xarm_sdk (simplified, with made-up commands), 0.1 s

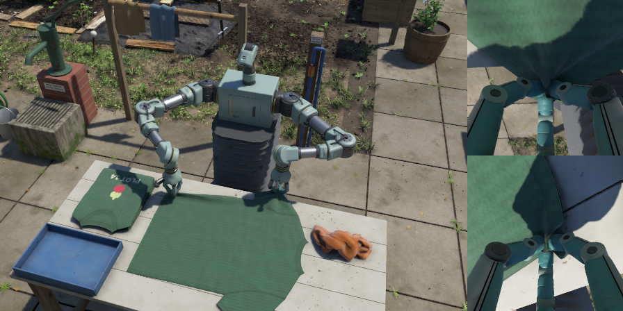R 541 -222 22, 0 0 -100, -87 -50 0, 3, tips 0 -8 146, 9 6 146, -7 5 146. L 395 252 21, 0 -1 -100, 46 -89 1, 2, tips 0 11 142, 8 -4 141, -7 -3 141. Base. Camera 1781 409 1523, -71 -19 -68, -27 96 1
right.set_servo_cartesian([541.0, -221.8, 21.6, 180.0, 0.1, -60.0])
right.set_gripper_position(17)
right.move_thumb(0.0, -8.0, 145.9)
right.move_index(9.0, 6.2, 145.9)
right.move_middle(-7.4, 5.4, 146.1)
left.set_servo_cartesian([395.0, 251.9, 20.9, 179.7, 0.2, 27.5])
left.set_gripper_position(12)
left.move_thumb(0.0, 10.7, 142.4)
left.move_index(7.7, -3.8, 141.5)
left.move_middle(-7.0, -3.5, 141.3)
base.move(0.0, 0.0, 0.0)

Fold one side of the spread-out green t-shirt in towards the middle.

right.set_servo_cartesian([537.7, -222.0, 22.3, 179.9, 0.2, -59.5])
right.set_gripper_position(251)
right.move_thumb(0.0, 23.0, 122.8)
right.move_index(-26.9, -15.8, 110.2)
right.move_middle(28.3, -16.4, 109.1)
left.set_servo_cartesian([391.5, 251.7, 21.6, 180.1, 0.6, 27.5])
left.set_gripper_position(136)
left.move_thumb(0.0, -12.0, 127.1)
left.move_index(-20.2, 11.3, 117.1)
left.move_middle(20.0, 11.6, 117.6)
base.move(-0.1, -0.2, 0.0)
